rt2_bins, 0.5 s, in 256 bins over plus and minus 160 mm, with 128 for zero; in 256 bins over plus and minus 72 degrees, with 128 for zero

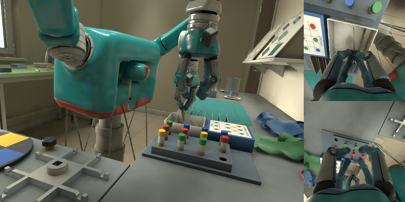R 416 -248 186, 0 0 -100, -92 39 0, 31, tips 0 -22 123, 22 0 123, 0 22 123, -22 0 123. L 341 -40 100, 0 2 -100, -44 -90 -2, 0, tips 0 6 123, 7 0 123, 0 -7 123, -7 0 123. Base. Camera 508 -655 250, -42 88 -22, 89 44 8

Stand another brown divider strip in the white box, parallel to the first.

0 128 128 128 128 128 128 192 128 128 128 128 128 128 128 128 128 128 128 128 130 127 120 127 127 122 255 128 128 128 128 128 128 128 128 128 128 128 128 128 128 128
